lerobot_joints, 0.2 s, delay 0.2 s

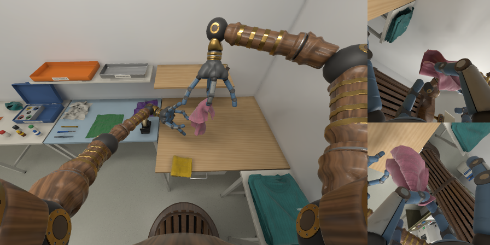R joints 36 97 -88 97 125 -103 -113, 567 -118 1289, -50 3 -87, -86 5 50, 0, tips 0 -10 174, 115 0 177, -6 9 173, -115 0 177. L joints 27 48 -76 48 -37 98 -18, 642 -7 1052, -47 -87 10, 88 -48 0, 43, tips 0 31 179, 146 0 157, 0 -31 179, -146 0 157. Torso joints 492. Base. Head 0 52. Camera 114 0 1729, 61 0 -79, 0 -100 0
{"right_j1.pos": 36.0, "right_j2.pos": 97.1, "right_j3.pos": -88.4, "right_j4.pos": 96.8, "right_j5.pos": 124.7, "right_j6.pos": -102.9, "right_j7.pos": -112.7, "right_grip.pos": 0, "right_thumb_x.pos": 0.0, "right_thumb_y.pos": -10.5, "right_thumb_z.pos": 173.6, "right_index_x.pos": 115.0, "right_index_y.pos": 0.0, "right_index_z.pos": 176.8, "right_middle_x.pos": -6.2, "right_middle_y.pos": 9.2, "right_middle_z.pos": 173.1, "right_ring_x.pos": -115.5, "right_ring_y.pos": 0.0, "right_ring_z.pos": 177.0, "left_j1.pos": 26.5, "left_j2.pos": 48.4, "left_j3.pos": -75.7, "left_j4.pos": 47.7, "left_j5.pos": -36.7, "left_j6.pos": 97.6, "left_j7.pos": -18.0, "left_grip.pos": 22, "left_thumb_x.pos": 0.0, "left_thumb_y.pos": 31.5, "left_thumb_z.pos": 179.0, "left_index_x.pos": 145.7, "left_index_y.pos": -0.2, "left_index_z.pos": 157.4, "left_middle_x.pos": -0.1, "left_middle_y.pos": -31.5, "left_middle_z.pos": 179.1, "left_ring_x.pos": -146.3, "left_ring_y.pos": 0.0, "left_ring_z.pos": 157.3, "t1.pos": 492.2, "forward.pos": 0.0, "left.pos": 0.0, "turn_left.pos": 0.0, "pan.pos": 0.0, "tilt.pos": 52.1}

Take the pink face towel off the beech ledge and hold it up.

{"right_j1.pos": 36.0, "right_j2.pos": 97.1, "right_j3.pos": -88.4, "right_j4.pos": 96.8, "right_j5.pos": 124.7, "right_j6.pos": -102.9, "right_j7.pos": -112.7, "right_grip.pos": 0, "right_thumb_x.pos": 0.0, "right_thumb_y.pos": 5.2, "right_thumb_z.pos": 162.8, "right_index_x.pos": 115.6, "right_index_y.pos": 0.0, "right_index_z.pos": 176.7, "right_middle_x.pos": -0.1, "right_middle_y.pos": -16.8, "right_middle_z.pos": 152.6, "right_ring_x.pos": -116.2, "right_ring_y.pos": 0.0, "right_ring_z.pos": 176.6, "left_j1.pos": 26.3, "left_j2.pos": 47.4, "left_j3.pos": -75.8, "left_j4.pos": 51.1, "left_j5.pos": -37.2, "left_j6.pos": 94.4, "left_j7.pos": -16.8, "left_grip.pos": 21, "left_thumb_x.pos": 0.0, "left_thumb_y.pos": 31.3, "left_thumb_z.pos": 179.0, "left_index_x.pos": 145.7, "left_index_y.pos": -0.2, "left_index_z.pos": 157.4, "left_middle_x.pos": -0.1, "left_middle_y.pos": -30.4, "left_middle_z.pos": 178.6, "left_ring_x.pos": -146.3, "left_ring_y.pos": 0.0, "left_ring_z.pos": 157.4, "t1.pos": 492.2, "forward.pos": 0.1, "left.pos": 0.0, "turn_left.pos": 0.0, "pan.pos": 0.0, "tilt.pos": 52.1}
